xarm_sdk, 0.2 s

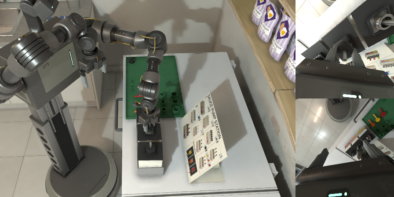R 313 48 542, 0 0 -100, 0 100 0, 110. L 530 167 207, 0 0 -100, 17 98 0, 44. Base. Camera 1050 -587 1434, -39 55 -74, 82 58 0
right.set_servo_cartesian([313.3, 48.1, 542.4, 180.0, 0.0, -180.0])
right.set_gripper_position(850)
left.set_servo_cartesian([530.3, 167.4, 207.4, 179.8, 0.0, 170.0])
left.set_gripper_position(339)
base.move(0.0, 0.0, 0.0)

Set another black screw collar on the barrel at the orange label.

right.set_servo_cartesian([313.0, 48.2, 542.4, 180.0, 0.0, -180.0])
left.set_servo_cartesian([530.0, 167.4, 205.2, 179.8, 0.0, 166.0])
left.set_gripper_position(305)
base.move(-0.1, 0.0, 0.0)
